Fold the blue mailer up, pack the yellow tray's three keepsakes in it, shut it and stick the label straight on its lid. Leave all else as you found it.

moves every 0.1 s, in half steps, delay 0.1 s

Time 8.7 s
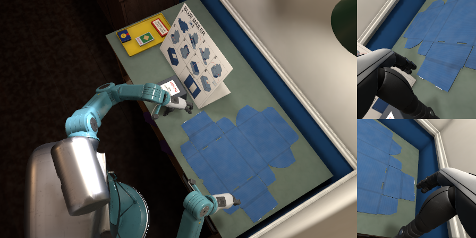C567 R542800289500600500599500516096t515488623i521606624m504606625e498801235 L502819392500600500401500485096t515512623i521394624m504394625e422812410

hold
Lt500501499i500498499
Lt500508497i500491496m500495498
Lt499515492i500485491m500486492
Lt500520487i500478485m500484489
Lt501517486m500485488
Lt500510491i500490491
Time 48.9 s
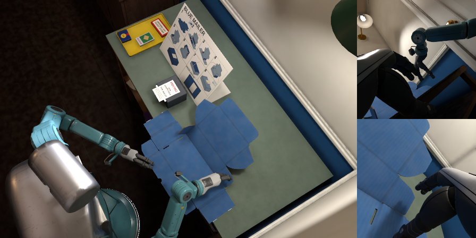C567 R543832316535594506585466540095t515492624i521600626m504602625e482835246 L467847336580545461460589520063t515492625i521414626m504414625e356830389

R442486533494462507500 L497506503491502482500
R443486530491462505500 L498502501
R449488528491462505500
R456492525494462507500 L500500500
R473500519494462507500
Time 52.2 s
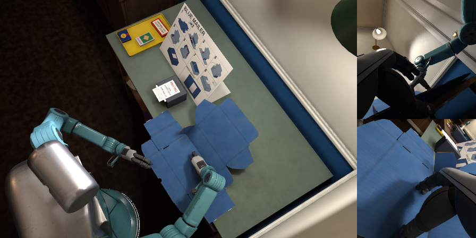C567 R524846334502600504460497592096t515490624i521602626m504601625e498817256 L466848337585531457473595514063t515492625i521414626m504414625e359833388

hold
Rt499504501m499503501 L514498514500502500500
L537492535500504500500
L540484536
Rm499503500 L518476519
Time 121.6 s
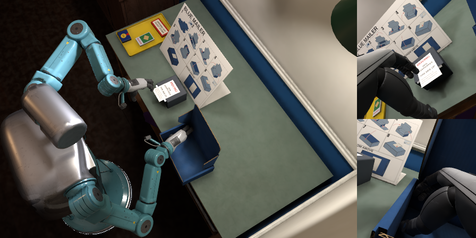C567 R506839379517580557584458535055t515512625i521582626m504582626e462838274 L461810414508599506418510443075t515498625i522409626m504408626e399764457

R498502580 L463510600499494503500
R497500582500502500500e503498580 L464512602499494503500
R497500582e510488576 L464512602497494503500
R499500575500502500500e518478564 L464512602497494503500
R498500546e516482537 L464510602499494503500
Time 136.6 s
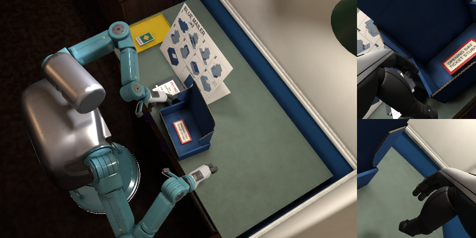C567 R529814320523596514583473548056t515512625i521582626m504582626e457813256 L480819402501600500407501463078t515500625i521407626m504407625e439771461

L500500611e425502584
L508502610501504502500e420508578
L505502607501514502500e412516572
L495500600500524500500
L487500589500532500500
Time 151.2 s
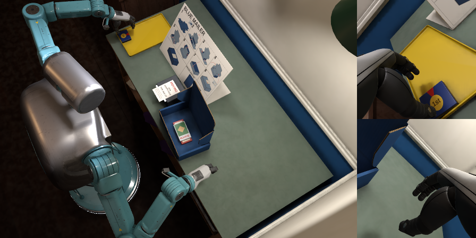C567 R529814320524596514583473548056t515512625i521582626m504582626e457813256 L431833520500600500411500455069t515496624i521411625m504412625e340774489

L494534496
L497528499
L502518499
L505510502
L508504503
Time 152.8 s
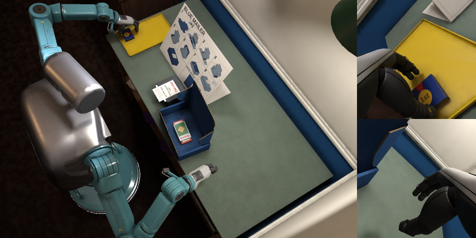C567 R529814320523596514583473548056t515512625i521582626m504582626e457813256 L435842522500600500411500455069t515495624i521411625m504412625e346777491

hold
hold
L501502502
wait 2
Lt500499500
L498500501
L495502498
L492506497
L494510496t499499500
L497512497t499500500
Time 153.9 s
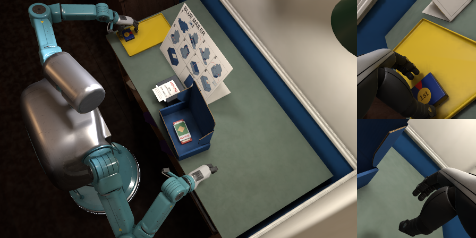C567 R529814320523596514583473548056t515512625i521582626m504582626e457813256 L434843522500600500411500455069t516495624i521411625m504412625e345776491

L497508499
hold
hold
hold
Lt500494500i500506500m500506500
Lt500488500i500511500m500511500
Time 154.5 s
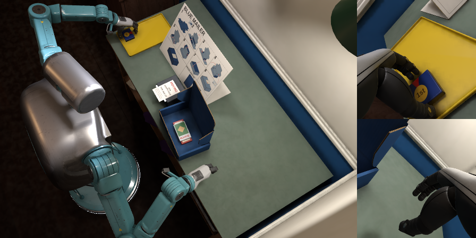C567 R529814320523596514583473548056t515512625i521582626m504582626e457813256 L433844521500600500411500455068t515495624i521411625m504412625e345777491

Lt500488500i500512500m500512500
Lt500496500i500502500m500501500
Lt501492499i500503499m500500499
Lt501485498i500507499m500502499
L500484500t501485498i499509499m501505499
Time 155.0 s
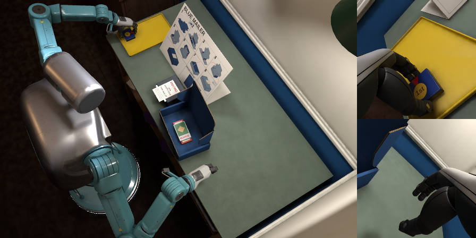C567 R529814320523596514583473548056t515512625i521582626m504582626e457813256 L433844521500600500411500455052t515486624i521419625m504419625e345777491

L499456496t501485498i499512499m501507499
L496428484t501485498
L495412465m500507499
L506424442
L525456415
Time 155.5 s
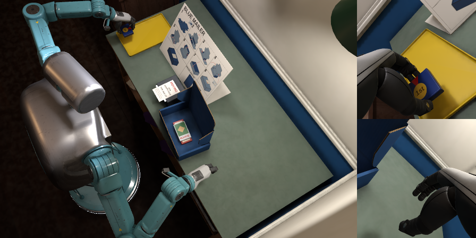C567 R529814320524596514583473548056t515512625i521582626m504582626e457813256 L433829516500600500411500455050t515485624i521420625m504420625e341774489

L541480401500502500500
L546490397
L546494397498502501500
L546494397498504501500
L546492397e575508523
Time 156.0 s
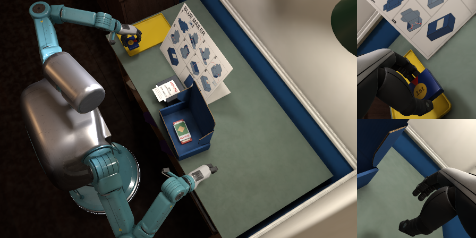C567 R529814320524596514583473548056t515512625i521582626m504582626e457813256 L444824489500600500410500456050t515485624i521420625m504420625e348775492

L546492397
L546492397500502500500
L545494395
L546492397500504500500e622508500
L546492397e627504490
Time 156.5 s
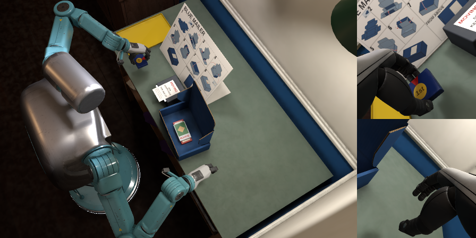C567 R529814320523596514583473548056t515512625i521582626m504582626e457813256 L456822461500600500409500458050t515485624i521420625m504420625e373779497

L545492395e631502478
L545492395497502499500e628502464
L545494395e624502450
L545494395500502500500e622500438
L543496394500504500500e612498429
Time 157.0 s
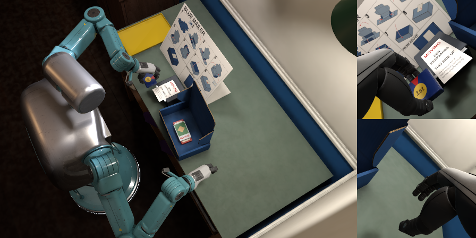C567 R529814320524596514583473548056t515512625i521582626m504582626e457813256 L468820433500600500409500459050t515485624i521420625m504421625e408779490

L538498393e601494423
L537498394e591474418
L538498393500502500500e580456414
L544500396500504500500t500484498i500510499e569456407
L551500399499504498500e559476407
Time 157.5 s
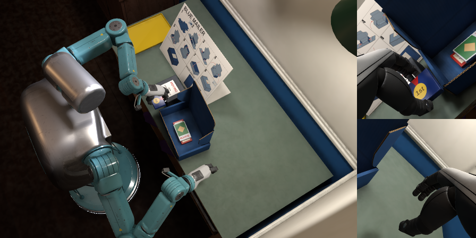C567 R529814320524596514583473548056t515512625i521582626m504582626e457813256 L479819404500600500408500461050t515485624i521420625m504421625e435774468

L564500409e549494409
L578502423e538502415
L585510437e529508420
L585524448e522524428
L571546462e515538443
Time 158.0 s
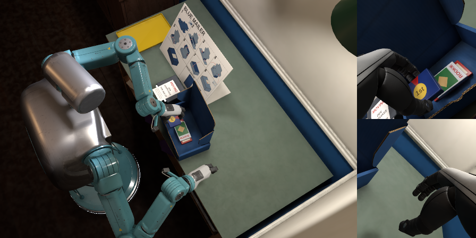C567 R529814320524596514583473548056t515512625i521582626m504582626e457813256 L499821383500600500407500462050t515485624i521421625m504420625e447771444

L545570478e507550463
L522574491e500560483
L508560499e495554493
L503538501e496534500
L501516502
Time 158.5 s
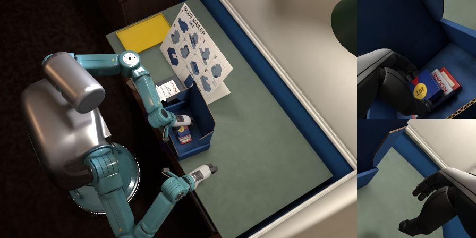C567 R529814320524596514583473548056t515512625i521582626m504582626e457813256 L507837378500600500407500463050t515485624i521421625m504420625e449784434

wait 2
L500500500t500492499i500505499m500503499
Lt501500500i500501500m500501500
Lt500501500i500499500m500499500
Lt500501500i500498500m500498500
Lt500501500i500498500m500497500
Lt500502500i500497500m500497500
Lt500507500i500494500m500494500
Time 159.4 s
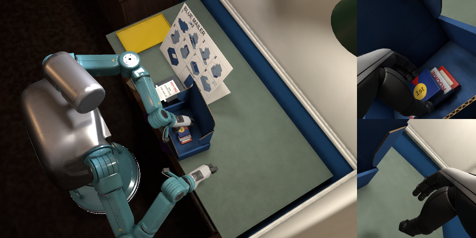C567 R529814320523596514583473548056t515512625i521582626m504582626e457813256 L508838379500600500407500463055t515488624i521418625m504418625e449786434

Lt500506500
hold
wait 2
L500498500
hold
hold
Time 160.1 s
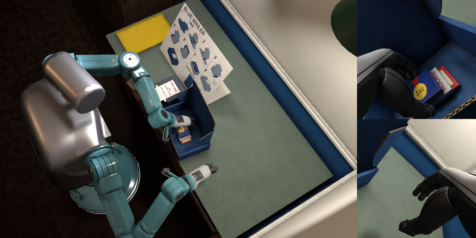C567 R529814320523596514583473548056t515512625i521582626m504582626e457813256 L508838379500600500407500463067t515494624i521413625m504412625e449786434

L500484500
L500456500
L496428500
L490410502e504448505
L486398503e501418508
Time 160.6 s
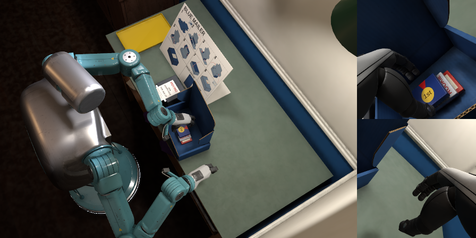C567 R529814320523596514583473548056t515512625i521582626m504582626e457813256 L507829378501600500407500463067t515494624i521413625m504412625e449782435

L482392503e495394508
L479390502e486382503
L479390502e478384498
L485414501e477408496
L494458500
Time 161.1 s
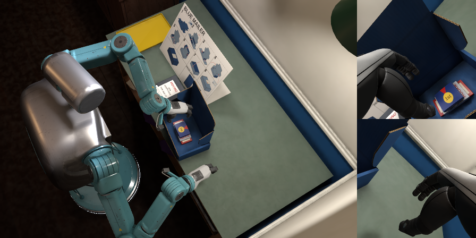C567 R529814320524596514583473548056t515512625i521582626m504582626e457813256 L502800379501600500407501463067t515494624i521413625m504412625e447754436

hold
L500500500
hold
R500494500 L500494500e502506499
R500482500499502498500e499490503 L500482500e506514498
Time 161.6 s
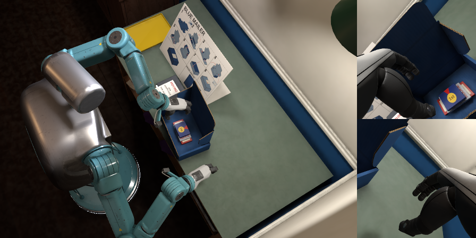C567 R529814320523596514583473548056t515512625i521582626m504582626e457813256 L501795379500600500407500463067t515494624i521413625m504412625e445749436

R497466499e500476504 L497466499e503514497
R497452499e501462502 L497452499e501506491
R497446499e506452500 L499446498502500499500e498498488
R500448500e506452498 L500450500e495492487
R500456500e501456497 L500458500e496490489
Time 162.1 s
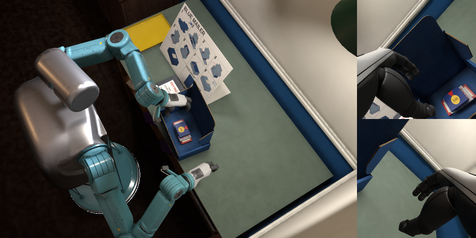C567 R529803320525596514583472548056t515512625i521582626m504582626e458805256 L501784379501600500407501463067t515494624i521413625m504412625e445750434

R503462501e497460499 L501464502e494492490
R503462501e498460501 L503464501e493494488
R501468502e494462500 L503468501e494498485
R500484500e494476500 L502484499498500501500e496514484
Re496494501 L502498499e500522489
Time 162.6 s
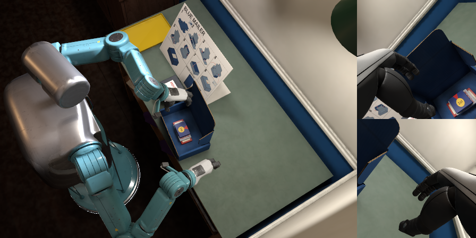C567 R529792320524596514583472548056t515512625i521582626m504582626e458793256 L501774379501600500407501463067t515494624i521413625m504412625e443748430

R503502501
hold
hold
hold
Re503516514
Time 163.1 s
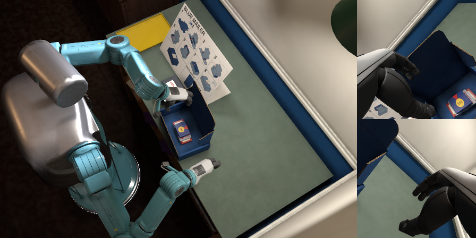C567 R529792320524596514583472548056t515512625i521582626m504582626e458793256 L502774379500600500407500463067t515494624i521413625m504412625e443751429

Re509542540
Re512558560
Re516560571
Re519556578
R500500500e521550582
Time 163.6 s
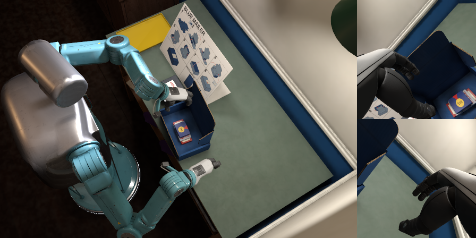C567 R529792320524596514583472547056t515512625i521582626m504582626e460803268 L502774379500600500407500463067t515494624i521413625m504412625e443751429

Re520540586
Re521532588
Re520524580
Re514512548
hold
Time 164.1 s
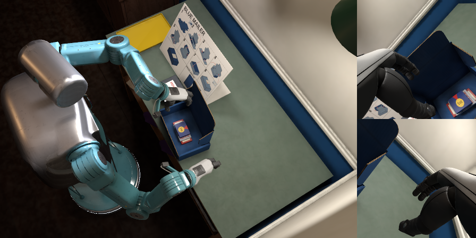C567 R529792320524596514583472548056t515512625i521582626m504582626e465814290 L502774379500600500407500463067t515494624i521413625m504412625e443751429

hold
hold
hold
B498498500
B492489502
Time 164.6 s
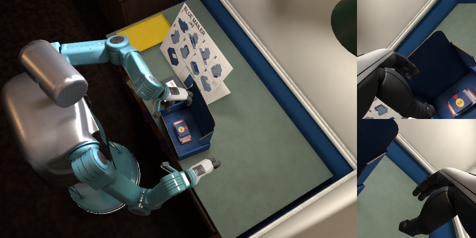C567 R529792320524596513583472548056t515512625i521582626m504582626e466815292 L502773379500600500407500463067t515494624i521413625m504412625e443751429

B483477505
B474466507
B470461507
B472462507
B478470506
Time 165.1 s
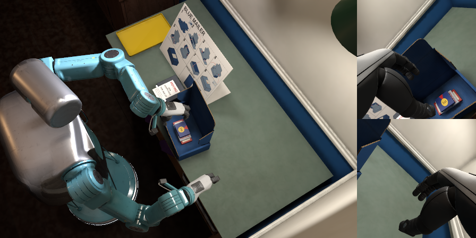C567 R527792303524596514582472549056t515512625i521582626m504582626e464815277 L498773361500600500408500461067t515494624i521413625m504412625e440751413

B486482503
hold
hold
hold
hold
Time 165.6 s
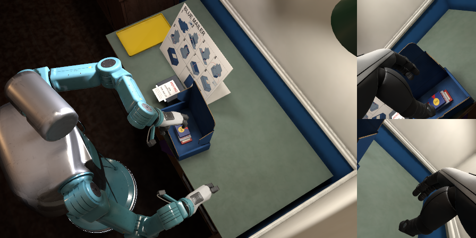C567 R527792297524596514582472550056t515512625i521582626m504582626e464815266 L497774355500600500408500460067t515494624i521413625m504412625e438751403

hold
hold
hold
L519494540501502497500t501495500i500505500m500504500e493476533
L538486577t501489500i500511500m500510500e481454563
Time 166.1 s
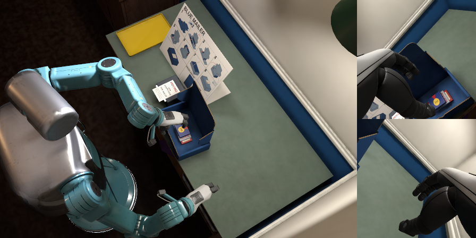C567 R527792296524596514582472550056t515512625i521582626m504582626e464815267 L498773355500600500408500460067t515494624i521413625m504412625e438751403

L546482598500502496500t500487500i500512500m500512500e476444567
L547484595502502495500t500489500i500512500m500512500e476448554
L555484588503502497500t500498500i500502500m500501500e479450534
L565486580501502497500t501486497i499510498m500504499e488454509
L579488562t500498500i500503500m500504500e505476473
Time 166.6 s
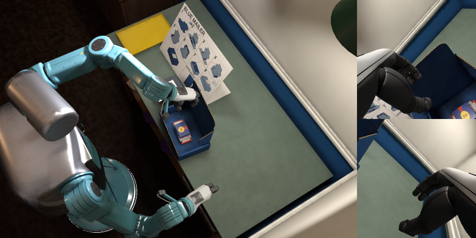C567 R527792296524596514582472550056t515512625i521582626m504582626e464815267 L512769380503600502407504462040t515481624i521426625m504425625e432738417

L585494544t500498500e517500442
L566520526501500497500t501490498i500506499m500504499
L540546515t500501500i500499500m500501500
L517560506
L504562499m500499501
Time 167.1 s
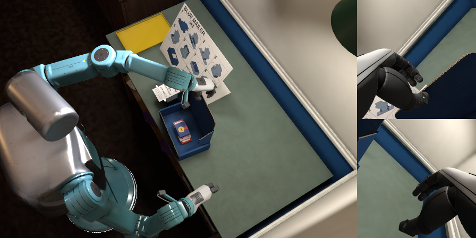C567 R527792296524596514582472550056t515512625i521582626m504582626e464815267 L528774389504600502407505462026t516472623i521432625m504430625e435738407

L499542496
L497516499
hold
hold
Rt500497500i500503500m500502500 Lt500499501i500501501m500503500
Rm500503500 Lt500496501i500504501m500505500
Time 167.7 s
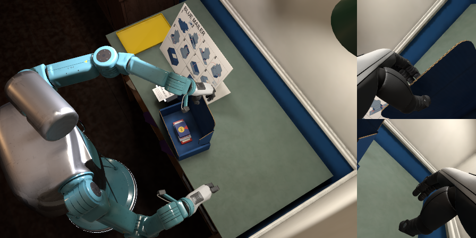C567 R527792296524596514582472550056t515511625i521582626m504583626e464815267 L528781389505600502408505462033t515477624i521430625m504430625e436743409

Li500505500m500505500
Lt500494500i500507500m500505500
Lt500494500i500507500m500505500
Lt500495500i500506500m500505500
Lt500495500i500507500m500505500
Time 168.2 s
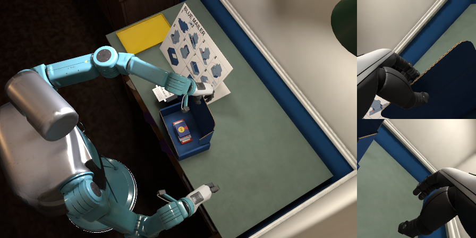C567 R527792296524596514582472550061t515509625i521585626m504585626e464815267 L528781389505600502407505462017t515470625i521438626m504437626e436743409

Lt500495500i500507500m500505500
Lt500495500i500507500m500506500
Lt500494500i500507499m500506500
Lt500494500m500506500
hold
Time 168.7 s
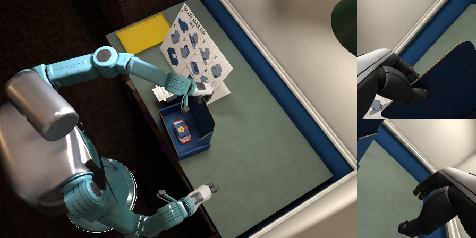C567 R527792296524596514582472550061t515509625i521585626m504585626e464815267 L528781389505600502407505462002t516463625i521447626m504446626e436743409

Lt501486495i499510496m500504498
Lt503473487i498519491m501508495
Lt505462478i497527485m501512492
L490500495505500490500
L477500491509500479500i497528485m501513492
L470502490511500472500i497528485m501513493e479494557
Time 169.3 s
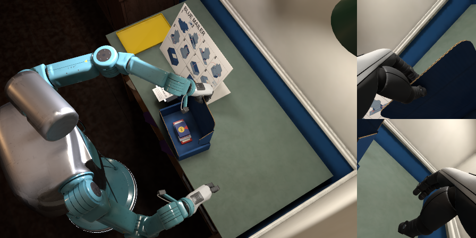C567 R527792296524596514582472550061t515509625i521585626m504585626e464815267 L527781389508600503408508463000t515460624i521448626m504448625e435743411

L468506489511500468500
L467510487513500467500
L467514487513500467500
L470518488513500467500
R501500504499500503500 L472522489515500466500
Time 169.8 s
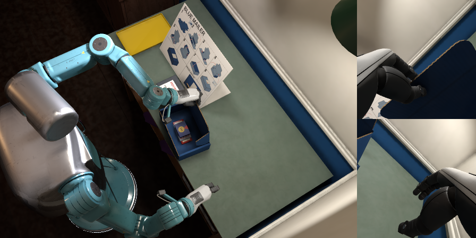C567 R527792296524596514582472550061t515509625i521585626m504585626e464815267 L520782386537592514415539465000t515460624i521449626m502448625e430743424

R507494536494502513500e531472482 L475526490516500468500e500520504
R513490572488504526500e567436468 L480528493514498469500e503522497
R515488590482506532500e587414475 L485532495514498469500e506530493
R516490592483508534500e592406499 L488536496513500467500e508538488
R518490592483508534500e585408527 L490540497516500468500
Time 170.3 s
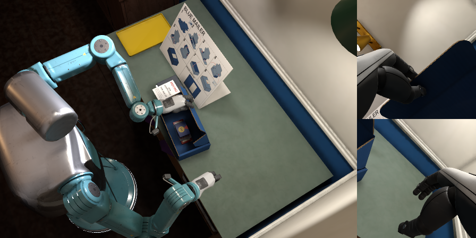C567 R528790309509599506586490550061t515509625i521585626m504585626e476803262 L514784383564573525433568472000t515459624i521448626m502448625e430748426

R518490592485508534500e575412551 L493542498516498468500
R518488592485508534500e564416566 L496546500514498469500e507560480
R516488592485506534500e555416576 L497546499514500469500e502572484
R517488594485506534500e544414582 L497544499514500469500e498576484
R517490594485508534500e532414590 L497544499514498469500e495576481
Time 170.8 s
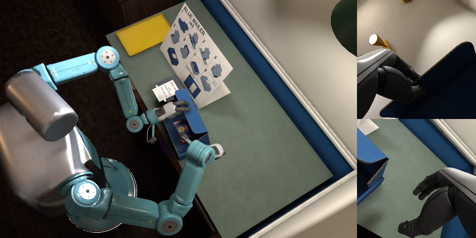C567 R530787332477597490587525542061t515509625i521585626m504585626e495779276 L511789382583545533459589483000t515459624i521448626m501448625e431760422

R510492599485506529500e519418600 L497544499515498471500e493576477
R505496607488504524500e504420606 L498544501513498472500e488574475
R498502612493504515500e493430599 L501542502512498474500e486568475
R492510608e483448590 L503540501509498479500e486560475
R483524590e481480569 L503532503505498492500e490540485
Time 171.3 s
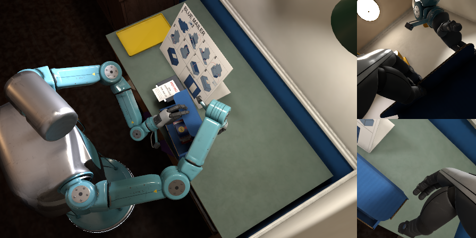C567 R531785359453586480580551532061t515509625i521585626m504585626e499757303 L509795382592512537489599495000t515460624i521448626m501447625e429778417

R475536569
R472550534
R474554504 L508520503498498507500
R485538493
hold
